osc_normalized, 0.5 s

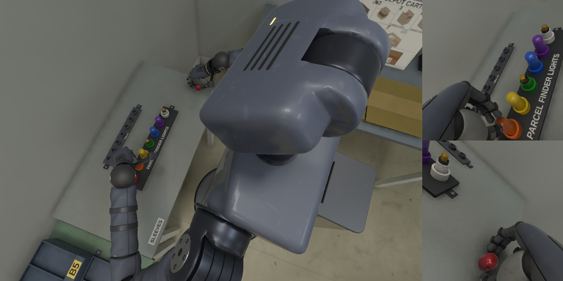R 414 -367 883, 0 0 -100, 98 18 0, 36, tips 15 21 124, 23 73 125, 6 72 125, -10 40 66, -21 39 60. L 459 99 953, 0 0 -100, -86 50 0, 6, tips 15 -36 124, 24 -57 125, 6 -57 125, -10 -40 66, -21 -39 60. Base. Camera 96 153 1777, 14 -31 -94, -90 -44 0

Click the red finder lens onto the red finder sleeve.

[0.000, 0.000, 0.000, 0.000, 0.000, 0.000, 0.24, 0.000, 0.000, 0.000, 0.000, 0.000, 0.000, 0.000, 0.000, 0.000, 0.000, 0.000, 0.000, 0.000, 0.000, 0.000, 0.002, 0.003, -0.093, 0.000, 0.000, 0.000, 0.88, 0.000, 0.000, 0.000, 0.000, 0.000, 0.000, 0.000, 0.000, 0.000, 0.000, 0.000, 0.000, 0.000, 0.000, 0.000, 0.000, 0.000, 0.000]
